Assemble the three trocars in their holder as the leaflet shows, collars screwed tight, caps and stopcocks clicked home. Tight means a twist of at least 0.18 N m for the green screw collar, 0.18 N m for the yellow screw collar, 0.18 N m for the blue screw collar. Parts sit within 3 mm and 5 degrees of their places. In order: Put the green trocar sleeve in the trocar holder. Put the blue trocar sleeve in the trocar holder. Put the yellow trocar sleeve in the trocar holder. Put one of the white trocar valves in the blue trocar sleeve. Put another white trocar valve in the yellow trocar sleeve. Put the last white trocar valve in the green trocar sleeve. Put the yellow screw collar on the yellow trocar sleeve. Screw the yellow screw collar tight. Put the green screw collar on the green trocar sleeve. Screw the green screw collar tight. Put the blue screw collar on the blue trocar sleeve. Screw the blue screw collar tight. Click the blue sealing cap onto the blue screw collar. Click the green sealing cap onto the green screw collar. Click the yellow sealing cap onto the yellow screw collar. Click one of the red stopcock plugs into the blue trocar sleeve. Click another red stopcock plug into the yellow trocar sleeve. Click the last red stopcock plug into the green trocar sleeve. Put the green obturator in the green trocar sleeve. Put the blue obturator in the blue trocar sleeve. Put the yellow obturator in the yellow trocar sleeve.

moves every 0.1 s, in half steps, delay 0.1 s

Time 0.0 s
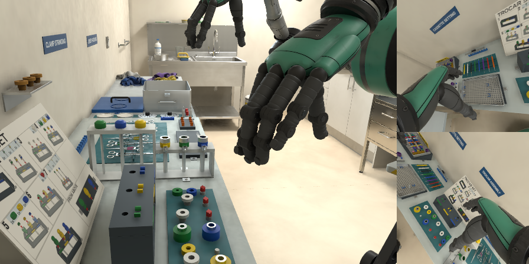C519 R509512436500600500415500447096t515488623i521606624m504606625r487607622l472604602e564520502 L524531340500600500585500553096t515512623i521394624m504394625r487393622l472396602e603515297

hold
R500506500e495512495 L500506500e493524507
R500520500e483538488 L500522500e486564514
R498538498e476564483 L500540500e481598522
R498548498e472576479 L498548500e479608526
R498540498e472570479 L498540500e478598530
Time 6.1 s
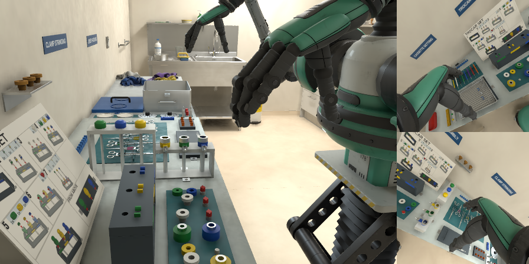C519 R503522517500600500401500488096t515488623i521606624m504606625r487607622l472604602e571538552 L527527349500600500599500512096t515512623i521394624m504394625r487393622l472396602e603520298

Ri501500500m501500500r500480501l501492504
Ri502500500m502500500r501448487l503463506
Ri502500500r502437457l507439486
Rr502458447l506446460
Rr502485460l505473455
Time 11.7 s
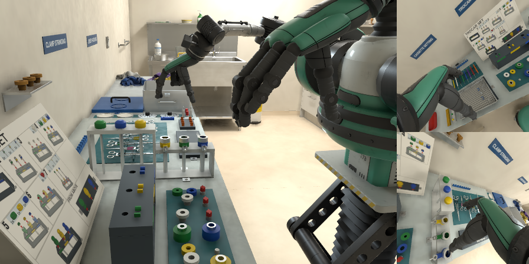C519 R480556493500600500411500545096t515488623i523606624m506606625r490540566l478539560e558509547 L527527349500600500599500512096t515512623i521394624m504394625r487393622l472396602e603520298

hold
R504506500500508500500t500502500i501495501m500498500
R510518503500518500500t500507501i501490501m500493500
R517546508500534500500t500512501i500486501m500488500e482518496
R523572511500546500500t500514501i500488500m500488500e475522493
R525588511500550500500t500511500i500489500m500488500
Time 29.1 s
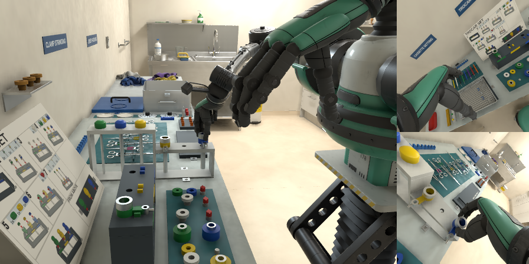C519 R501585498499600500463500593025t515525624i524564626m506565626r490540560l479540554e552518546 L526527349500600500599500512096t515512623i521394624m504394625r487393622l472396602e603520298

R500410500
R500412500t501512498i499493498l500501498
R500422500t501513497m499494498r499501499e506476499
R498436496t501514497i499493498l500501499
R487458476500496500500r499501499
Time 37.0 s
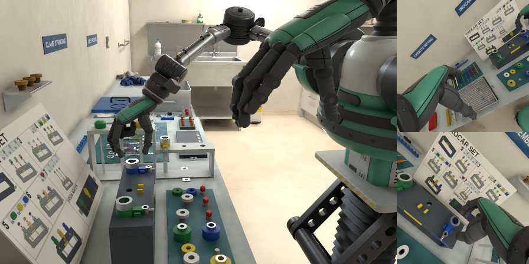C519 R458578442501600495404500472045t515517624i524577626m506576625r490540565l479539559e527504520 L527527349500600500599500512096t515512623i521394624m504394625r487393622l472396602e603520298

R513488544502556498500
R511490544502560498500
R512488548502562498500
R514488552502562498500e504482497
R515488558502562498500
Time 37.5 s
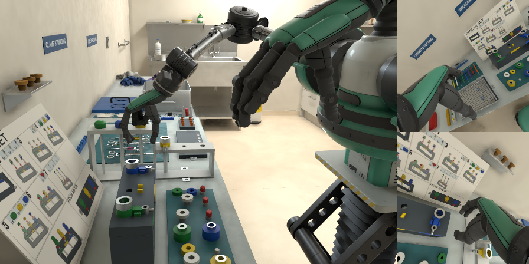C519 R461574454500600495402501518045t515517624i524577626m506576625r490540566l479539560e530504523 L527527349500600500599500512096t515512623i521394624m504394625r487393622l472396602e603520298

R517488562504562498500
R518488565504562498500
R516486564502562498500
R517490562502562498500e502496500
R515492558502562498500e499492494
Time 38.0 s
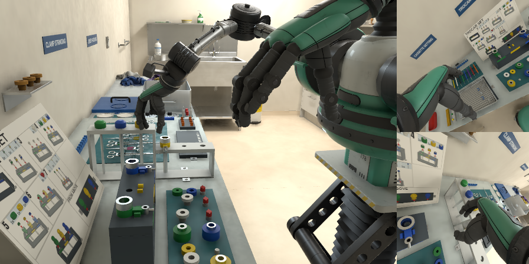C519 R465571470499600496425501566045t515517624i524577626m506576625r490540566l479539560e531501524 L527527349500600500599500512096t515512623i521394624m504394625r487393622l472396602e603520298

R514496552502562498500
R512498550502562496500
R511502544502562496500
R511508542502558498500
R512520548502538498500e501508506
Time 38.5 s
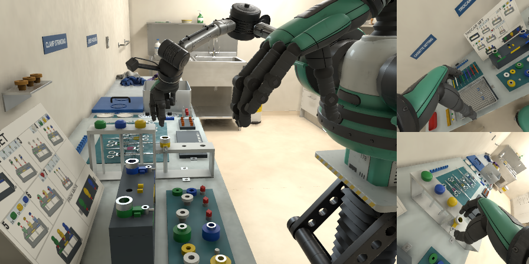C519 R469570484499600498470502595045t515517624i524577626m506576625r490540566l479539560e530501523 L527527349500600500599500512096t515512623i521394624m504394625r487393622l472396602e603520298

R516534554502518498500e513512524
R511546544e512514522
R507550523
R501534506
hold
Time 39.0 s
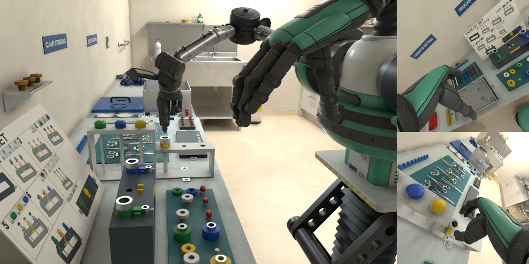C519 R472579494500600499488501599045t515517624i524577626m506576625r490540566l479539560e531505526 L527527349500600500599500512096t515512623i521394624m504394625r487393622l472396602e603520298

R500500498
hold
R502502500
R500516500
R500534500
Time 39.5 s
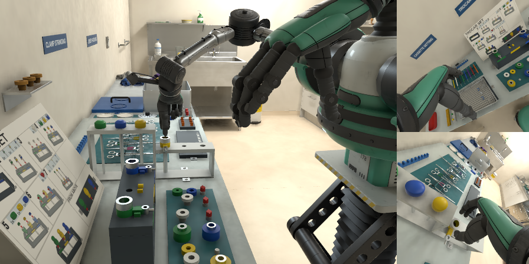C519 R472581494500600500488500599045t515517624i524577626m506576625r490540566l479539560e531506526 L527527349500600500599500512096t515512623i521394624m504394625r487393622l472396602e603520298

R500542500
R500536500500500502500
R500522500
hold
hold
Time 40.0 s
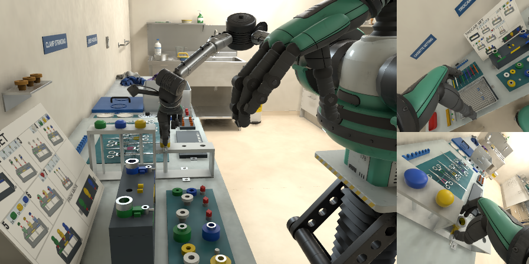C519 R472589494499600499488500599045t515517624i524577626m506576625r490540566l479539560e530509525 L527527349500600500599500512096t515512623i521394624m504394625r487393622l472396602e603520298

hold
Rt500503500i500496500m500497500
Rt500505500i500494500m500495500
Rt500505500i500494500
Rt500505500i500494500m500495500
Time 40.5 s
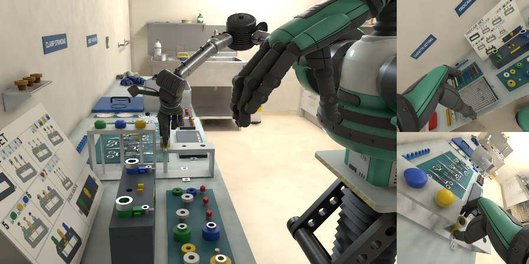C519 R472589494499600499488501599040t515519624i524573626m506574625r490540566l479539560e530509525 L527527349500600500599500512096t515512623i521394624m504394625r487393622l472396602e603520298

Rt500504500i500494500m500495500
Rt500504500i500494500m500495500
Rt500504500i500494500m501495500
Rt500502500i500499500m501495500
Ri500497499m501500500
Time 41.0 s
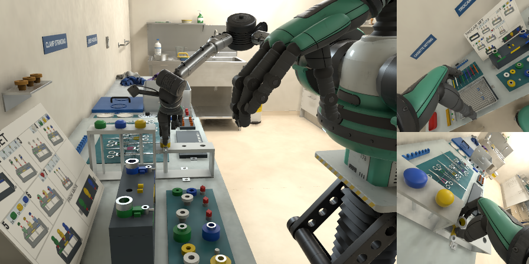C519 R472589494499600499488500599027t515524625i524566626m506567625r490540566l479539560e530509525 L527527349500600500599500512096t515512623i521394624m504394625r487393622l472396602e603520298

Rt500506499i499495499m500498499r500500499l500500499
Rt501510497i499493498m499497498r500500497l500500497
Rm499496498
Rt501510498m500495499r500500497
Ri499493498r500500497l501500498
R500494500t501510498r500500497l501501498
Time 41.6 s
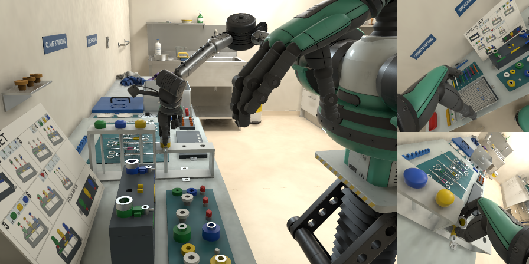C519 R472590494499600499488500599025t515525624i524564626m506565625r490540563l479539557e530509525 L527527349500600500599500512096t515512623i521394624m504394625r487393622l472396602e603520298

R500476500t501511498r500500497l501501498
R500452500r500500497l500500498
R500430500l500500498
R500416500m499495498r500501498l500500498
R500412500
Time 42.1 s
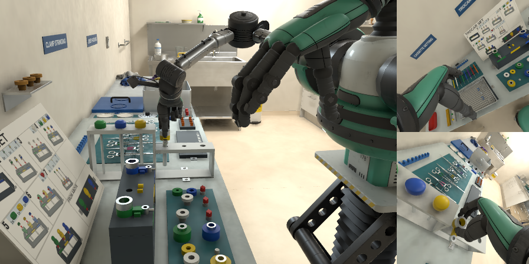C519 R472581494499600499488500599025t515525625i524564626m507565626r491540559l479540554e531507527 L527527349500600500599500512096t515512623i521394624m504394625r487393622l472396602e603520298

R500414500t501513497i498492498r499501499l500501498
R500424500t501514497m500495498r499501499
R500436496
R501456474502498500500r500501499l500501499
R502472450502492502500r500501499e485478470
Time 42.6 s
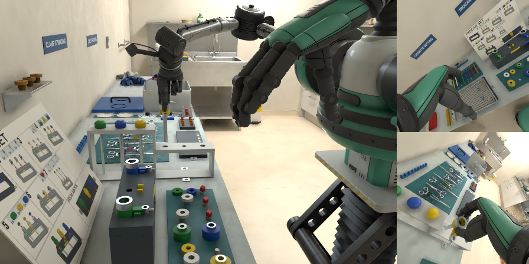C519 R472561494499600499488501599024t515526625i524564626m506565625r490541557l479541551e535501528 L527527349500600500599500512096t515512623i521394624m504394625r487393622l472396602e603520298

R502484436503482504500e484478468
R502490434505470507500e487482472
R502494432507458509500e490486479
R504494432509450511500e496486483
R503492426510448513500e494486481
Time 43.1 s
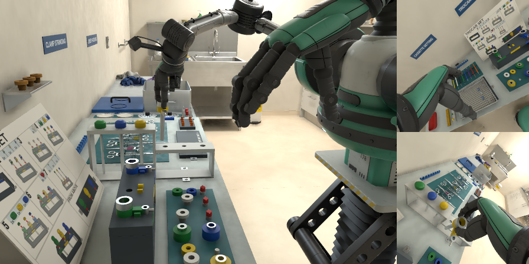C519 R472557479494600503469496595024t515526625i524564626m506565625r490542556l478542551e532496521 L527527349500600500599500512096t515512623i521394624m504394625r487393622l472396602e603520298

R504492420510446513500e493486477
R502492412509446513500e491484473
R503492406509446513500e490484469
R503494404508446515500e486488464
R503494404510446515500e486488464
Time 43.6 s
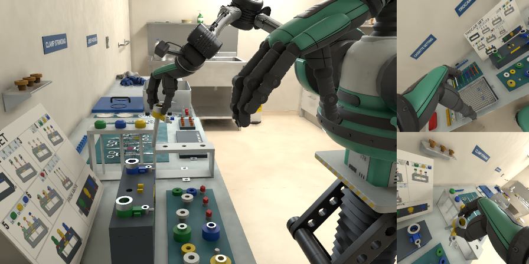C519 R472555458481598506430482569024t515526625i524564626m506565625r490542556l478542551e529493515 L527527349500600500599500512096t515512623i521394624m504394625r487393622l472396602e603520298

R503496410510446513500e490490469
R504498416509446513500e493492475
R503500424509446513500e496496485
R502498430509446513500e497498492
R502504436509450511500e495504491
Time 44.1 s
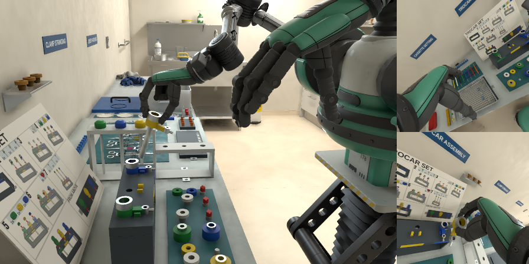C519 R472554435466594502410467528024t515526625i524564626m506565625r490542556l478542551e527490507 L527527349500600500599500512096t515512623i521394624m504394625r487393622l472396602e603520298

R501506440507456511500e495502491
R501514438505466509500e487508476
R501522440503476506500e482510466
R499530458502484504500e483512472
R498532482500490502500e490514487
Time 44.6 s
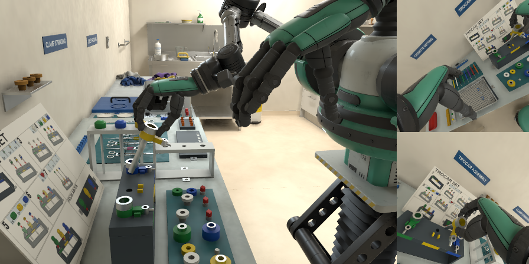C519 R472557418459591495409459493024t515526625i524564626m506565625r490542556l478542551e524491501 L527527349500600500599500512096t515512623i521394624m504394625r487393622l472396602e603520298

R500522498
hold
hold
hold
hold
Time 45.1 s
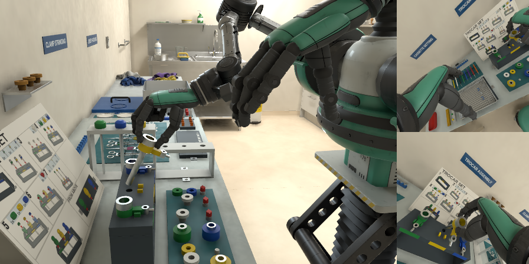C519 R472561416459591493410458489024t515526625i524564626m506565625r490542556l478542551e523493500 L527527349500600500599500512096t515512623i521394624m504394625r487393622l472396602e603520298

hold
R498510500502502502500
R496518500
R498520498
R500514498
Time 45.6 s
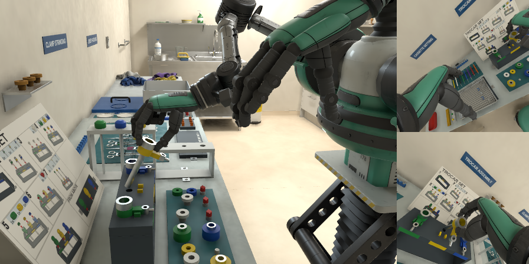C519 R472564416458590495410457490024t515526625i524564626m506565625r490542556l478542551e522494498 L527527349500600500599500512096t515512623i521394624m504394625r487393622l472396602e603520298

R504508500502500500500
R508504503
R508502501500500498500
R504500500501500494500
R486496500502500480500
